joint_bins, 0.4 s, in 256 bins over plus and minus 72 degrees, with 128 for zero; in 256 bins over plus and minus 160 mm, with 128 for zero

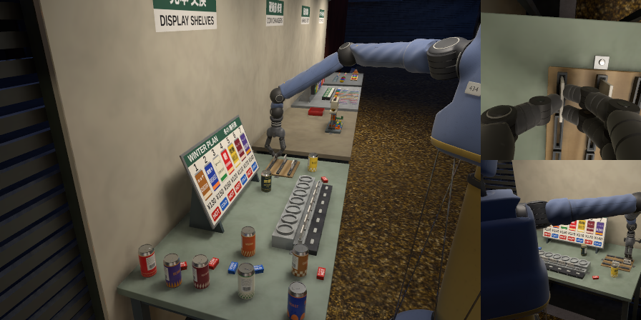R joints 63 90 -96 74 -57 8 -63, 433 -976 56, 0 -1 -100, -76 65 -1, 0, tips 0 -10 174, 15 11 176, -15 11 176. Torso joints 904. Base. Camera 1285 725 797, -32 -87 -38, -94 35 -1

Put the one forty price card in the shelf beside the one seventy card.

129 130 130 130 125 127 128 0 128 128 128 128 128 128 128 128 128 128 128 128 128
